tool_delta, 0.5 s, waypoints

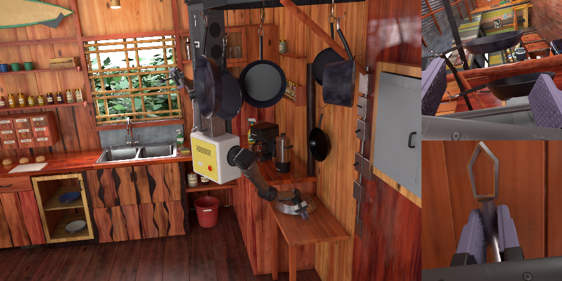R 591 1309 2235, 37 82 -44, -93 33 -17, 16. L -220 257 2106, 6 3 -100, 37 93 5, 94. Base. Camera 1352, -2 30 95, 100 7 0

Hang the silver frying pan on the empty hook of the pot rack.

R622448374508551476484 L500500500 B500500500
